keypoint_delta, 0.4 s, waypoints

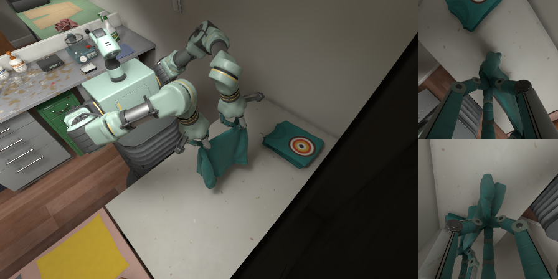R -52 589 448, 19 97 12, -56 1 83, 2, tips 0 -10 143, 7 5 142, -7 5 143. L 64 588 528, 16 98 10, 56 -1 -83, 0, tips 0 12 144, 4 -4 141, -6 -4 143. Base. Camera 901, -4 78 62, 100 6 0

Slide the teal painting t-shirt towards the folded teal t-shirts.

R509502526519497501498492538t500523485i473484476m527484475 L515500522518500497494495540t500477484i475516477m528516475 B500500500
